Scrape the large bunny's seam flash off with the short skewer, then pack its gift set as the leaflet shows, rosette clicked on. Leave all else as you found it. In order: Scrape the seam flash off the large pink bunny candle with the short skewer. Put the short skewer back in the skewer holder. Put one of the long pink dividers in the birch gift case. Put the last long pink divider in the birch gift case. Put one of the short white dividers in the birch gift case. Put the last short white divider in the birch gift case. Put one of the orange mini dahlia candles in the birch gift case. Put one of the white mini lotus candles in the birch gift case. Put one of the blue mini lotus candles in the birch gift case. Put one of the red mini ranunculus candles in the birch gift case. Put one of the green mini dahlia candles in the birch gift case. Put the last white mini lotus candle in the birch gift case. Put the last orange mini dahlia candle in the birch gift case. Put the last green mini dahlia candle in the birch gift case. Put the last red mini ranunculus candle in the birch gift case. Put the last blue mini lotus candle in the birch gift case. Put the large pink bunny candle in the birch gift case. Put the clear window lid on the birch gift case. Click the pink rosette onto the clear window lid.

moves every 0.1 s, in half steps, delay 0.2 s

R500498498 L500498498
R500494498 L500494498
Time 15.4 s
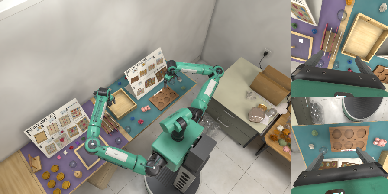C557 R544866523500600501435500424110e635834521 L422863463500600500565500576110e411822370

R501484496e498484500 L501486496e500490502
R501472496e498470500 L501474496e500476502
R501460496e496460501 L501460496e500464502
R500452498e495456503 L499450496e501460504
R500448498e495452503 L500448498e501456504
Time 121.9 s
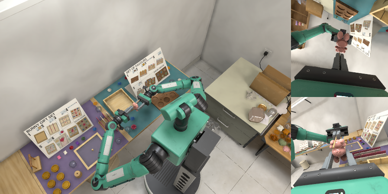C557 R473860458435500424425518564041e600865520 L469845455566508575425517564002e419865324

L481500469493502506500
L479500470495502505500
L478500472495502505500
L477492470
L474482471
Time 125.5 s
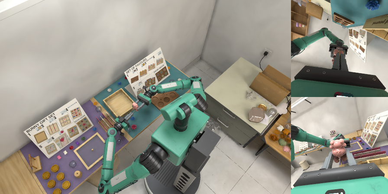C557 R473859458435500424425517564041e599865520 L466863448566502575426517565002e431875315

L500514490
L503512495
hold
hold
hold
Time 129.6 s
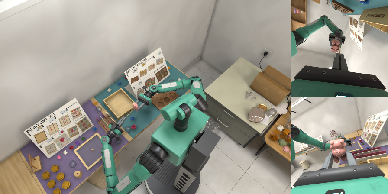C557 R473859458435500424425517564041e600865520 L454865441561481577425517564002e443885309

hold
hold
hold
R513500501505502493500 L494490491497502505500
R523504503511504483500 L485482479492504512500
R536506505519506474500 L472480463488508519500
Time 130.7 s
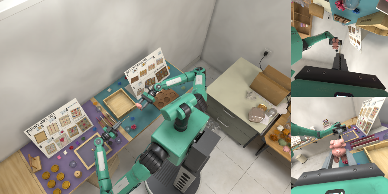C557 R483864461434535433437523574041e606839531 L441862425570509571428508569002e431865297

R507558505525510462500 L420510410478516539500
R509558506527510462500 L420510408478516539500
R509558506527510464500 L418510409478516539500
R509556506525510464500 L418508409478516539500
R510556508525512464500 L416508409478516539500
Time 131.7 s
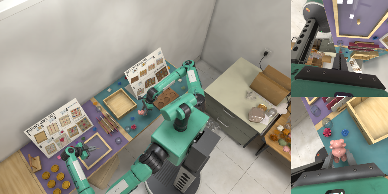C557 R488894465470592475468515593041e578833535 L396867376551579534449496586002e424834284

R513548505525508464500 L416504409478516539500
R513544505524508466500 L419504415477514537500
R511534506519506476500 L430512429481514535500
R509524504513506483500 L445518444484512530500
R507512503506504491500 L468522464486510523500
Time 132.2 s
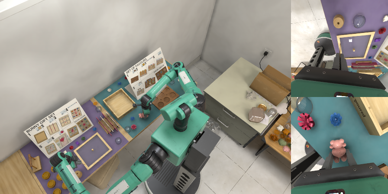C557 R490906466495600496477503597041e558834531 L375869355527595514461498592002e425827280

R504502499 L484524483491506516500
L495516495
hold
hold
hold
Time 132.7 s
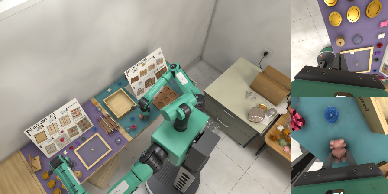C557 R491908466501600500480500598041e556835531 L368874348513599505466500594002e426825279

hold
hold
hold
L504496501
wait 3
L502506502
L502516502
L502524500
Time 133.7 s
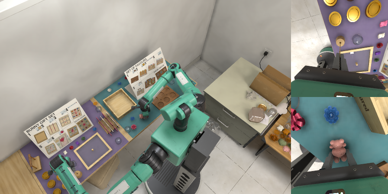C557 R491908466501600500480500598041e556835531 L369875349513599505466500594002e426826279

L504524499
L504526499
L502526500
L502524500
L502520502
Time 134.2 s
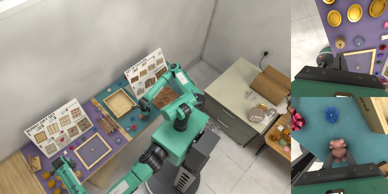C557 R491908466501600500480500598041e556835531 L368883348513599505466500594002e426827279

L504512499
hold
hold
hold
R502500500500500500521
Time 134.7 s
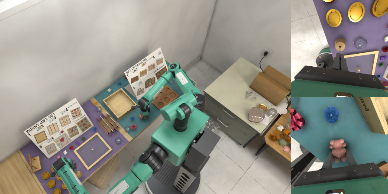C557 R491908466501600500480500598041e556835531 L369885348513599505466500594002e427828279

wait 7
R502500502
hold
hold
R504498501
hold
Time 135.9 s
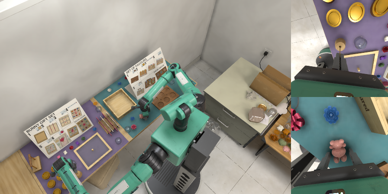C557 R491908467501600500480500598062e556835531 L369885348513599505466500594002e427828279

R502496502
R502488500
R502478500
R502462500
R502448500
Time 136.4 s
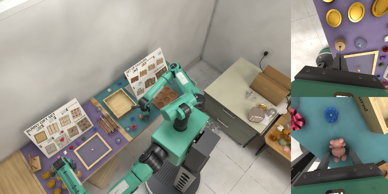C557 R491906467501600500480500598062e556834531 L369885348513599505466500594002e427828279

R504438499500510498500
R504430501499524496500
R504412499499536494500e493458506
R504396499499542494500e491448504
R504382499500546492500e491440506
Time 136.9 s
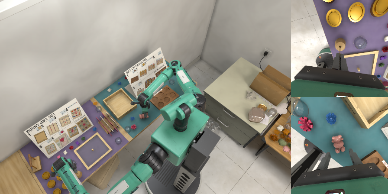C557 R491885467504600499499501600062e556826533 L369885348513599505466500594002e427828279

R506378501500550492500e493436504
R512380508498552492500
R518388517498554490500
R529406531496554491500
R537422541496554493500
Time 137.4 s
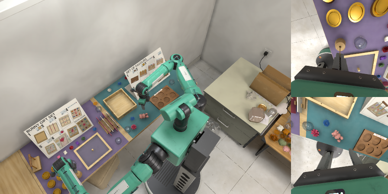C557 R493855469509599494545501589062e557809534 L369885348513599505466500594002e427828279

R549440557495554495500
R555456568493554495500
R566474580493554495500
R572486591493552495500
R575494597493552497500e637504490
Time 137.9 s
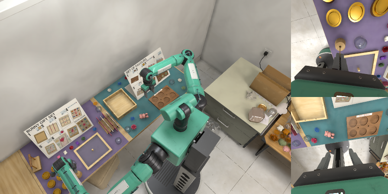C557 R507842487508598484583502556062e581804537 L369885348513599505466500594002e427828279

R578498598493552497500
R578498598493552497500
R576500599493552495500
R574500599493552495500
R574498599493550497500
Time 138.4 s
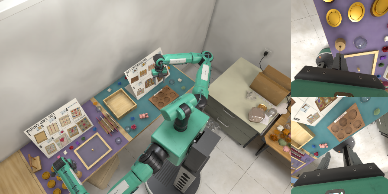C557 R527842514501597474599502510062e616807532 L369885348513599505466500594002e427828279

R576498599494550499500
R576498599494552499500 L502498500
R574498601494552501500
R572498601495552503500
R570500602495552505500
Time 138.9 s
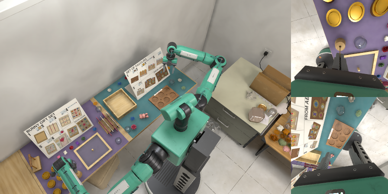C557 R547842541487595470593501463062e636809522 L369885349513599505466500594002e426828279

R570498602495552505500
R571498604497552505500
R573498603497550505500
R573498603495550505500
R571498604495552507500
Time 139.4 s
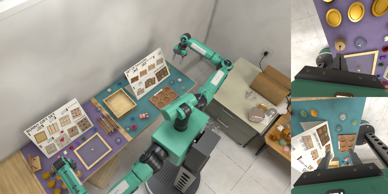C557 R566842569469592476565502424062e645810516 L369885349513599505466500594002e426828279

R566498601497550505500
R562498591497546505500
R551498577499538504500
R542498563498530502500
R530498545498522500500
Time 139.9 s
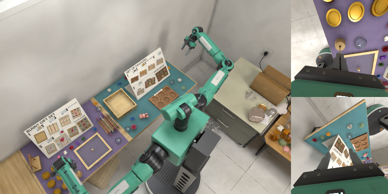C557 R582842593457589487529501404062e645810516 L369885349513599505466500594002e426828279

R518498529500516500500
R507498515
hold
hold
hold
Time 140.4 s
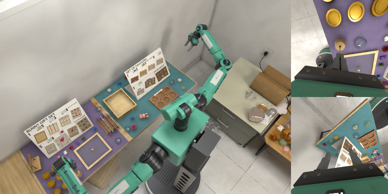C557 R586842599456589491520500402062e642810518 L369885349513599505466500594002e426828279

hold
hold
hold
R501496496
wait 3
L502500498500500500528
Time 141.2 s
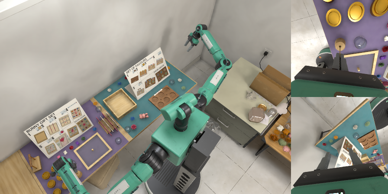C557 R586842599456589491520500402062e643810518 L369885349513599505466500594002e426828279

hold
hold
hold
hold
hold
hold
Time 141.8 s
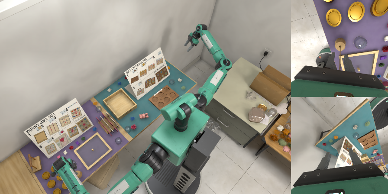C557 R586842599456589491520500402062e643810518 L369885349513599505466500594030e426828279

hold
L499500496
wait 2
L500498498
hold
L502496500
L502486500
L502472498
L500452498
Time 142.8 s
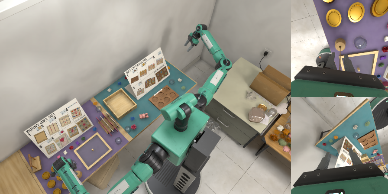C557 R586842599456589491520500402062e643810518 L369883349513599505466500594030e426828279

L500436498
L502418498
L502406498
L502408500
L500418500
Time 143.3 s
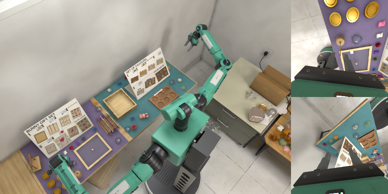C557 R586842599456589491520500402062e643810518 L369863348513599505466500594030e426825279

L500438498
L500458498
L502478498
hold
hold
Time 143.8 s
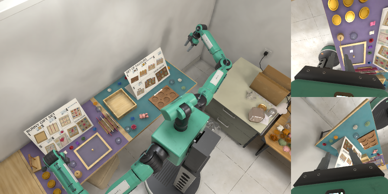C557 R586842599456589491520500402062e643810518 L368851348513599505466500594030e423824282

hold
B501499497
B504496488
B507492475
R502502502 L503498504 B511487462
B515483451
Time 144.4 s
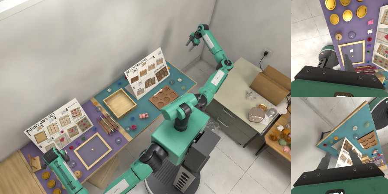C557 R597841599456589493515500401062e648810517 L367852361514599504471500596030e420825289

B518479441
B519476432
B520474426
B521473424
B522473423
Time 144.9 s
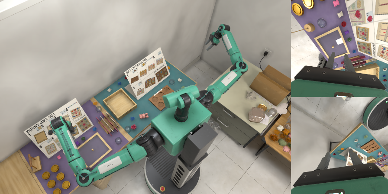C557 R643842600455589503494500400062e677810507 L368852415514599501492500600030e404825336

B521474425
B520475429
B518478436
B515482446
B512485456
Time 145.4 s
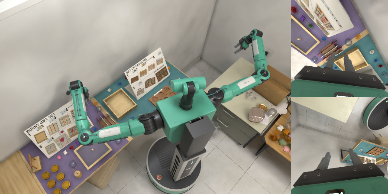C557 R700842587457589514468500405062e709810488 L387851480514599497518501598030e400824395

B509489469
B505494482
R496496499500500500500
R495494497
hold
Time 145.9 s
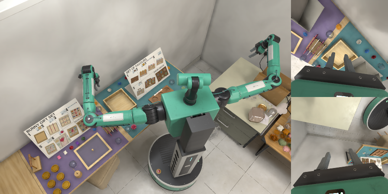C557 R721842577459589519459500409062e719810478 L398851503513599496528501596030e403824416

hold
hold
hold
hold
hold
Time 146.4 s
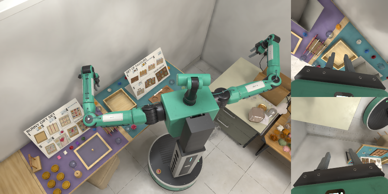C557 R720842577459589518459500409062e719810478 L398851503513599496528500596030e403825416

hold
Le498486500
Le497476496
Le497476496
Le498478498
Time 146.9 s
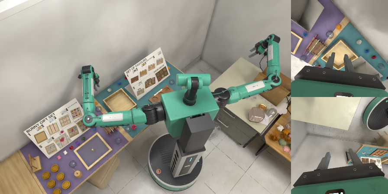C557 R720842577459589518459500409062e719810479 L398851503513599496528500596030e402822416

Le498478498
hold
Le499488496
hold
hold
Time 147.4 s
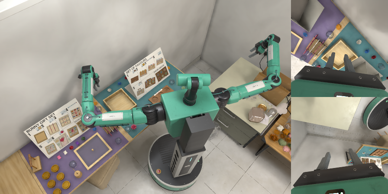C557 R720842577459589518459500409062e719810478 L397851503513599496528500596030e402817414

hold
L502500481500502500490
L504500462500506502500
L508498439502510502500
L512496422502514502500
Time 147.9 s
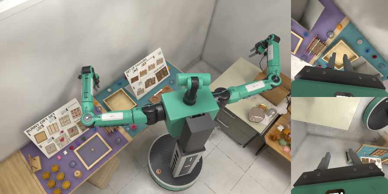C557 R720842578459589518459500409062e719810478 L398852499513599496530501595020e402815410

L516498401501518504500
L517498386501520504500e528444390
L519498376503520504500e543438381
L519498374503522504500e554438378
L519510374503524504500e565440382
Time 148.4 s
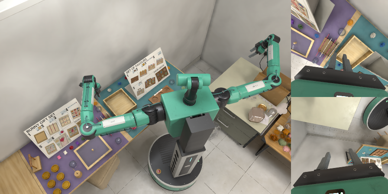C557 R720842577459589519459500409062e719810479 L403852470507600496547500588020e409801383

L518528382503524504500e570450394
L514562409503524504500e556466423
L508596439503524504500e532484459
L502612463502524502500
L501612473502522502500
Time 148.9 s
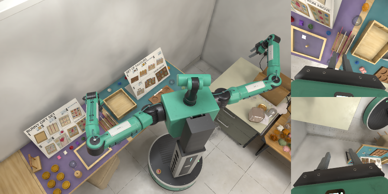C557 R721842577459589519459500409062e719810479 L407864447503600498564500577020e424790359

L502598479503518504500
L502580481505514503500
L503556485502510502500
L500536490502506502500e495508505
L499518494e498508500
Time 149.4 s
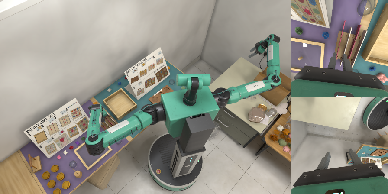C557 R720842577459589518459500409062e719810479 L407888442501600500575500566020e423790361

hold
hold
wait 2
L496514503
L493532506500502500500
L493550504
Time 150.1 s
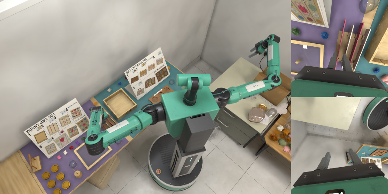C557 R720842577459589518459500409062e719810479 L407891442500600500575500566020e422791362

L492558502
L496550501
L500536498
L502518498
L502506498
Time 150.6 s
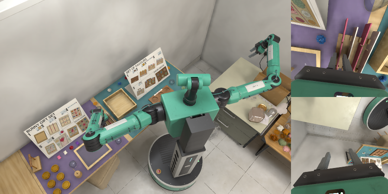C557 R720842577459589518459500409062e719810479 L406905443500600500576500565020e417794369

hold
hold
L500498498500500500480
hold
hold
L500500498
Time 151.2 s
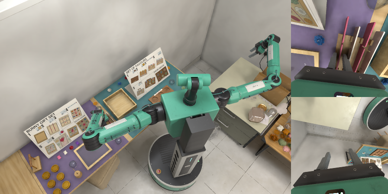C557 R720842577459589518459500409062e719810479 L406905443500600500576500565003e417794369

hold
hold
hold
hold
hold
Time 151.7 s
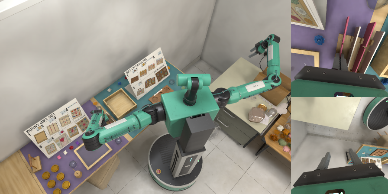C557 R720842577459589518459500409062e719810479 L406905443500600500576500565002e417794369

hold
L500490498
L500476498
L500460500e512496481
L502448502e516494476
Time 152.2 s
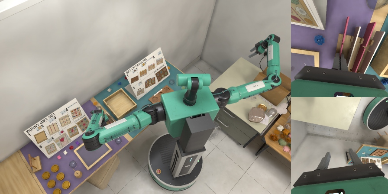C557 R720842577459589518459500409062e719810479 L406903443500600500576500565002e417793368

L506434509e517492474
L512430520500502502500
L532444555502502502500
L553466587
L564488609502502502500
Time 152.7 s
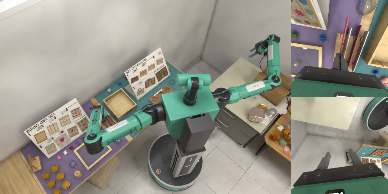C557 R720842577459589519459500409062e719810479 L408888446499600500576500564002e420793364

L567498615
L569500614
L571500614502500502500
L570500612
L566500609502502502500
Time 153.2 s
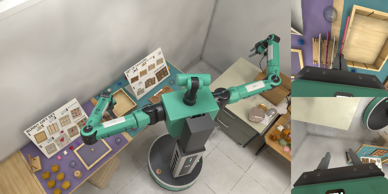C557 R720842577459589518459500409062e719810479 L425886476498600502577500564002e406807390

L556502595504502501500
L546506576
L531514549e499524564
L515520525
L506516509
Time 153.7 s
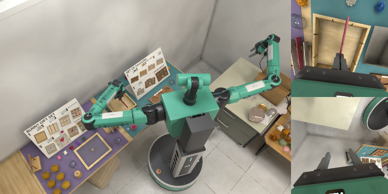C557 R720842578459589518459500409062e719810478 L440887501497600503577500563002e402820417

hold
hold
hold
hold
L502504491502502502500
L508508488
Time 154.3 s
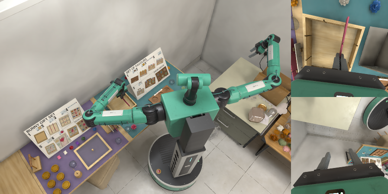C557 R720842577459589518459500409062e719810478 L442889504497600504577500563002e402821419

L506506491
hold
L499500496
hold
hold
hold
